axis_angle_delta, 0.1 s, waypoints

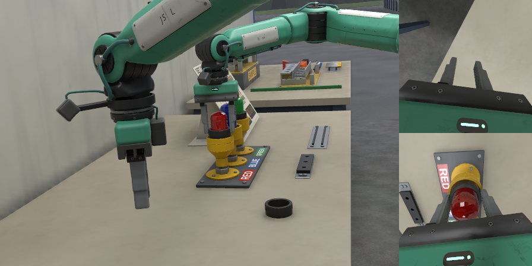R 635 -195 141, 0 1 -100, 99 13 0, 57. L 603 406 181, 0 1 -100, 36 -93 -1, 34. Base. Camera 297 1076 442, 29 -93 -23, -96 -28 -8

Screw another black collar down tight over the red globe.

right position: 0.0 0.1 0.1; rotation: -0.03 0.02 -1.00 16.1; gripper: 5.5
left position: 0.0 0.0 0.0
base: 0.0 0.0 0.0
